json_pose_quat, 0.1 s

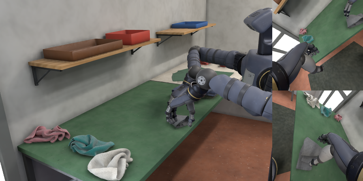R 433 -91 80, 0 1 -100, 88 48 0, 91, tips 15 -6 125, 21 99 126, 4 100 126, -12 100 122, -28 98 106. L 459 288 193, 0 0 -100, -82 58 0, 52, tips 15 -13 124, 21 -80 125, 4 -80 125, -13 -81 122, -27 -83 109. Base. Camera 548 1229 647, 9 -94 -32, -100 -7 -5
{"right": {"position": [0.433, -0.091, 0.080], "rotation": [0.001, -0.509, -0.861, -0.002], "gripper": 0.091, "thumb": [0.015, -0.006, 0.125], "index": [0.021, 0.099, 0.126], "middle": [0.004, 0.100, 0.126], "ring": [-0.012, 0.100, 0.122], "little": [-0.028, 0.098, 0.106]}, "left": {"position": [0.459, 0.288, 0.193], "rotation": [0.001, -0.459, 0.888, -0.001], "gripper": 0.052, "thumb": [0.015, -0.013, 0.124], "index": [0.021, -0.080, 0.125], "middle": [0.004, -0.080, 0.125], "ring": [-0.013, -0.081, 0.122], "little": [-0.027, -0.083, 0.109]}, "base": [0.000, 0.000, 0.000]}

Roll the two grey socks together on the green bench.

{"right": {"position": [0.442, -0.091, 0.083], "rotation": [0.001, -0.501, -0.866, -0.004], "thumb": [0.015, -0.007, 0.125], "index": [0.021, 0.100, 0.126], "little": [-0.028, 0.100, 0.105]}, "left": {"thumb": [0.015, -0.014, 0.124], "middle": [0.004, -0.079, 0.125]}}
